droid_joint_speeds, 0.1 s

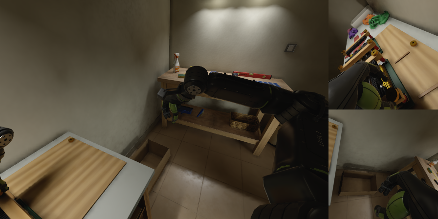R joints 110 69 -92 119 76 -77 51, 467 -286 262, -1 0 -100, 100 0 -1, 30, tips 15 24 124, 24 69 125, 6 69 125, -10 40 66, -21 39 59. L joints 97 32 -113 62 87 -108 149, 541 353 122, 0 -1 -100, 55 -83 1, 48, tips 20 -10 125, 24 -73 125, 6 -73 125, -10 -40 66, -21 -39 59. Torso joints 446. Base. Camera 102 -46 586, 73 -42 -54, -50 -87 0

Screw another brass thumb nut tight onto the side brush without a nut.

[0.03, -0.01, 0.02, -0.02, 0.04, -0.03, -0.02, 0.69, 0.000, 0.000, 0.000, 0.000, 0.000, 0.000, 0.000, 0.000, 0.000, 0.000, 0.000, 0.000, 0.000, 0.000, 0.000, 0.17, 0.13, 0.01, 0.30, 0.06, -0.13, 0.13, 0.57, -0.009, -0.019, -0.001, 0.000, 0.000, 0.000, 0.000, 0.000, 0.000, 0.000, 0.000, 0.000, 0.000, 0.000, 0.000, -0.016, -0.002, -0.002, 0.00]
